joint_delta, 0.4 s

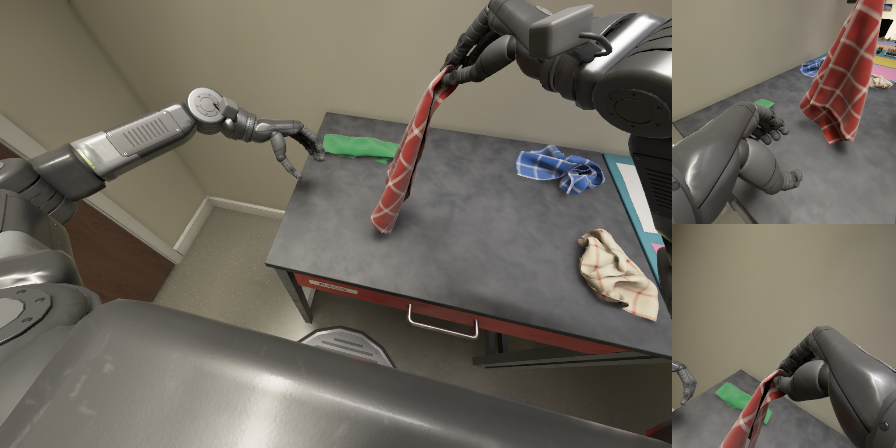R joints 66 37 -38 128 46 -75 57, 462 -50 1217, 38 49 -79, 82 22 53, 0, tips 14 38 125, 17 50 125, 4 50 127, -13 47 122, -28 49 109. L joints 57 62 -64 97 122 -47 -11, 454 176 987, -27 -61 -75, -82 55 -14, 53, tips 15 -13 124, 21 -80 125, 4 -80 125, -13 -81 122, -27 -83 109. Torso joints 333. Base. Head 14 58. Camera 66 17 1409, 50 13 -86, 24 -97 0

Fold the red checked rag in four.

R520489501494502490502500t504524491i502487495m501491495r500501500l500501500 L441526511510571578554501t500500500m501500501r500500500l500500500 B500500500
